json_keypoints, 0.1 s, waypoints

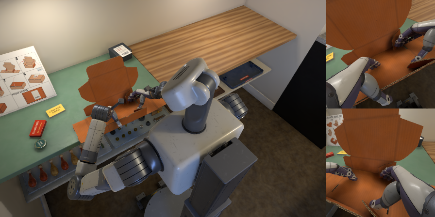R 528 -19 888, 2 64 -77, 100 -3 0, 81, tips 17 -1 124, 21 95 125, 4 95 125, -13 96 122, -27 96 106. L 487 106 881, -17 -32 -93, -98 10 15, 96, tips 16 8 122, 21 -105 124, 4 -106 125, -12 -107 121, -28 -103 103. Base. Camera -242 343 1873, 51 -38 -77, -57 -82 3
{"right": {"points": [524.8, -95.9, 979.4, 477.2, -17.1, 887.4, 578.1, -20.4, 887.7], "thumb": [17.3, -0.9, 124.4], "index": [21.0, 94.8, 125.4], "middle": [4.1, 95.3, 125.4], "ring": [-12.5, 95.9, 121.8], "little": [-27.4, 96.0, 106.4]}, "left": {"points": [507.7, 144.5, 992.8, 429.9, 111.5, 889.7, 544.1, 99.9, 872.6], "thumb": [15.7, 8.5, 122.3], "index": [20.7, -105.5, 124.2], "middle": [4.0, -106.3, 125.4], "ring": [-12.3, -107.0, 121.5], "little": [-27.7, -103.4, 102.8]}, "base": [0.0, 0.0, 0.000]}

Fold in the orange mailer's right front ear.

{"right": {"points": [525.1, -137.8, 982.0, 476.4, -60.1, 889.0, 579.5, -63.7, 889.2], "thumb": [16.6, -2.6, 124.3], "index": [21.0, 95.4, 125.3], "middle": [4.1, 94.7, 125.4], "ring": [-12.4, 96.3, 121.2], "little": [-27.4, 96.1, 106.4]}, "left": {"points": [510.2, 144.8, 982.3, 427.8, 111.2, 883.1, 541.1, 99.6, 860.8], "thumb": [15.1, 7.7, 123.3], "index": [20.7, -105.4, 124.5], "middle": [4.0, -105.9, 125.3], "ring": [-16.4, -96.7, 123.7], "little": [-27.9, -104.6, 101.8]}, "base": [-0.9, 0.0, 0.000]}
